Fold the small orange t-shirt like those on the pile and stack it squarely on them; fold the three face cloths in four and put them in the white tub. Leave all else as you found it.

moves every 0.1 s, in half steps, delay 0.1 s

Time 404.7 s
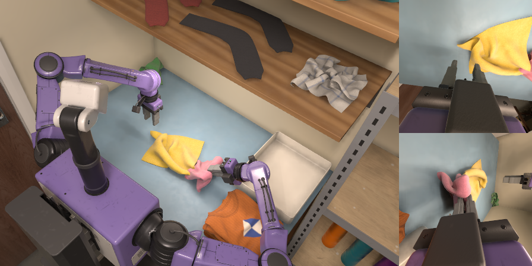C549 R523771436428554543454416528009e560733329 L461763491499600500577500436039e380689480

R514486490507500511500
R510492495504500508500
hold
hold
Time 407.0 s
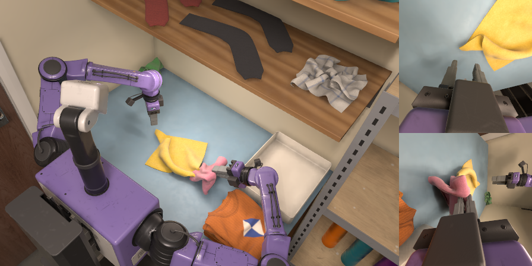C549 R526769435424547545460412524009e560733327 L462768496500600500520500402040e380698484

L503524511501548498500
L503526511501548498500e501530511
L503528509501548498500
L503528509500548500500
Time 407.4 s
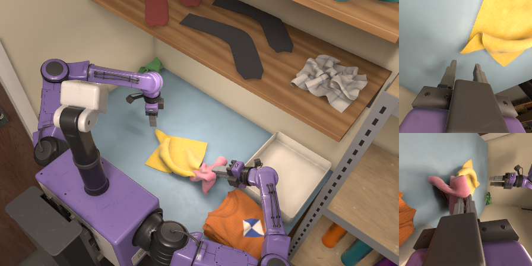C549 R526769435424547545460412524009e560733327 L462772498500600500494500400042e381702486

L503530509500548500500
L503532509502548501500
L503536509502548501500
L504544508500548500500
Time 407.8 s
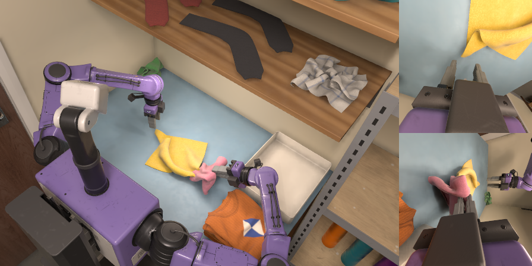C549 R526769435424547545460412524009e560733327 L463777499500600500468500405042e382706487

L504552508500546500500e503536509
L504554508501544498500
L502552507501538498500
L501542504500530500500
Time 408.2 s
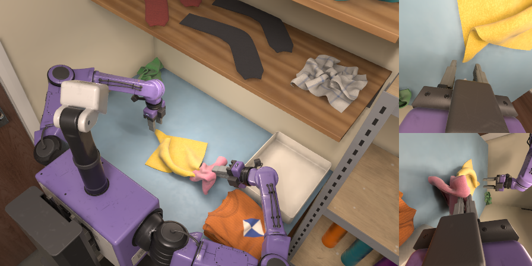C549 R526769435424547545460412524009e560733327 L463785500500600500446500416042e383711489

L501532503500522500500
hold
hold
hold
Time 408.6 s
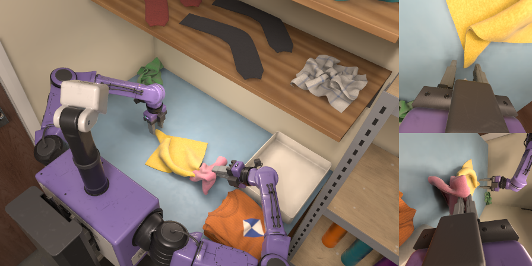C549 R526769435424547545460412524009e560733327 L464790501500600500436500423042e383713489

hold
hold
L501508498
L499514496
L500520494
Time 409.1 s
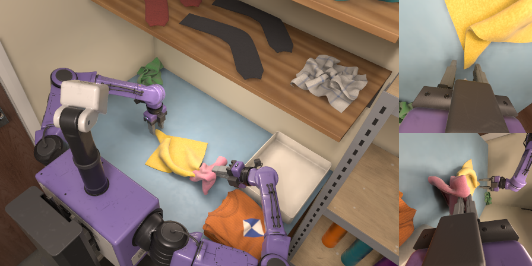C549 R526769435424547545460412524009e560733327 L464791501500600500436500423042e383713489

L501520492
hold
L501508496
hold
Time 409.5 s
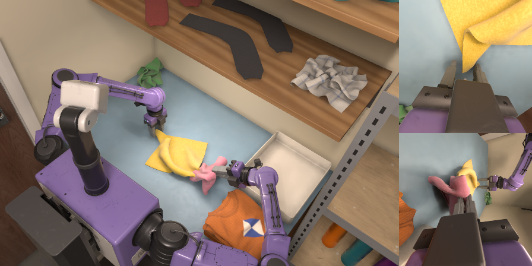C549 R526769435424547545460412524009e560733327 L464793500500600500436500423042e384714489

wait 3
L500502500
L500504500
L500506500
L500506500
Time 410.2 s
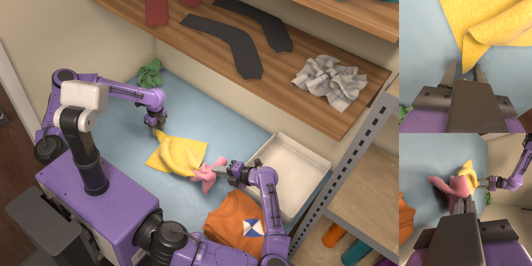C549 R526769435424547545460412524009e560733327 L464794500500600500436500423042e384714489

L500506500
L500506500
L498506499
L498506499
